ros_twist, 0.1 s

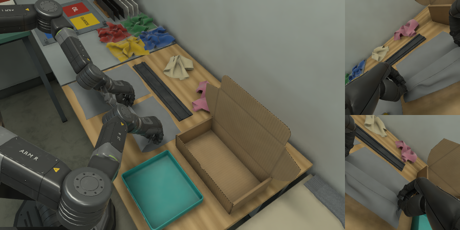R 460 -241 42, 2 0 -100, 100 0 2, 0, tips 17 46 122, 24 56 125, 4 53 124, -12 50 121, -28 52 110. L 461 -48 42, 2 0 -100, -100 0 -2, 0, tips 14 -46 122, 17 -57 126, 4 -51 124, -13 -49 121, -28 -51 109. Base. Camera 211 -774 841, 36 55 -76, 84 -55 0

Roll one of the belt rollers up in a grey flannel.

right_twist: {linear: {x: 0.000, y: 0.000, z: 0.000}, angular: {x: 0.00, y: 0.00, z: 0.00}}
right_gripper: {position: 0.000}
right_thumb: {thumb_x: 0.000, thumb_y: 0.000, thumb_z: 0.000}
right_index: {index_x: 0.000, index_y: 0.000, index_z: 0.000}
right_middle: {middle_x: 0.000, middle_y: 0.000, middle_z: 0.000}
right_ring: {ring_x: 0.000, ring_y: 0.000, ring_z: 0.000}
right_little: {little_x: 0.000, little_y: 0.000, little_z: 0.000}
left_twist: {linear: {x: 0.004, y: 0.002, z: -0.002}, angular: {x: 0.00, y: 0.00, z: 0.00}}
left_gripper: {position: 0.000}
left_thumb: {thumb_x: 0.000, thumb_y: 0.000, thumb_z: 0.000}
left_index: {index_x: 0.000, index_y: 0.000, index_z: 0.000}
left_middle: {middle_x: 0.000, middle_y: 0.000, middle_z: 0.000}
left_ring: {ring_x: 0.000, ring_y: 0.000, ring_z: 0.000}
left_little: {little_x: 0.000, little_y: 0.000, little_z: 0.000}
cmd_vel: {linear: {x: 0.000, y: 0.000}, angular: {z: 0.00}}
